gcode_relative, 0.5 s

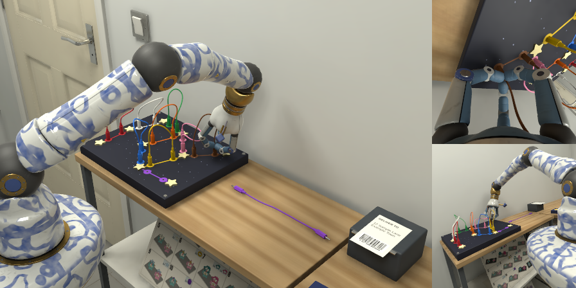R 612 28 55, -7 41 -91, -4 91 41, 2, tips 0 -8 130, 7 3 132, -10 4 132. Base. Camera -247 -901 788, 59 64 -50, 72 -69 -2

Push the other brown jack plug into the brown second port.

G91 G1 X0.6 Y-6.5 Z11.1 A0.0 B0.0 C-0.2 S35.8
M100 (thumb) 0.0 -22.9 6.2
M100 (index) 28.3 16.6 8.7
M100 (middle) -24.9 14.0 8.9
